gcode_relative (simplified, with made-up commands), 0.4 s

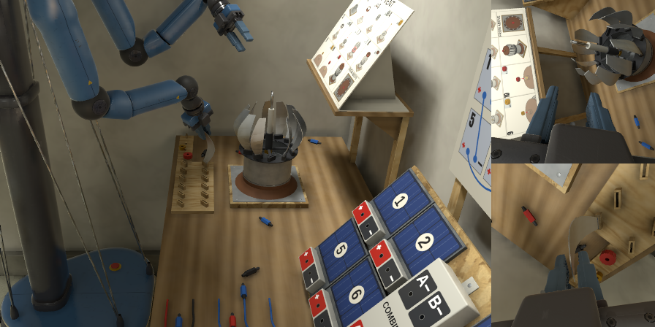R 440 126 140, 25 39 -89, -69 -58 -44, 15. L 567 158 448, 52 -63 -59, -48 36 -80, 38. Base. Camera 451 -1423 893, 8 87 -49, 100 -6 4

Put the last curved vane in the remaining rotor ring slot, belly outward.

T1 G91 G1 X0.2 Y0.3 Z0.7 A0.0 B0.0 C0.0 S0.0
